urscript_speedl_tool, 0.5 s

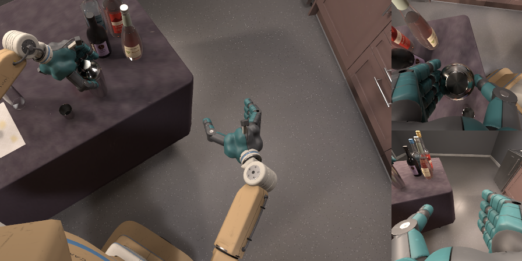R 162 1028 444, -23 46 86, 96 0 27, 119, tips 0 -74 181, 43 71 184, 14 71 184, -14 71 184, -43 71 184. L -331 1048 622, 47 86 19, 38 0 -92, 74, tips 0 52 180, 43 -48 183, 14 -48 183, -14 -48 183, -43 -48 183. Camera 1225, 5 93 36, 100 -5 0

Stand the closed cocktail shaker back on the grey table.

speedl(in_tool([0.000, 0.001, 0.000, 0.00, 0.00, 0.00]), a=5) # right
rq_move(59) # right
set_thumb([0.000, 0.000, 0.000]) # right
set_index([0.000, 0.000, 0.000]) # right
set_middle([0.000, 0.000, 0.000]) # right
set_ring([0.000, 0.000, 0.000]) # right
set_little([0.000, 0.000, 0.000]) # right
speedl(in_tool([-0.037, -0.010, 0.021, 0.02, 0.00, -0.02]), a=5) # left
rq_move(158) # left
set_thumb([0.000, 0.000, 0.000]) # left
set_index([0.000, 0.000, 0.000]) # left
set_middle([0.000, 0.000, 0.000]) # left
set_ring([0.000, 0.000, 0.000]) # left
set_little([0.000, 0.000, 0.000]) # left
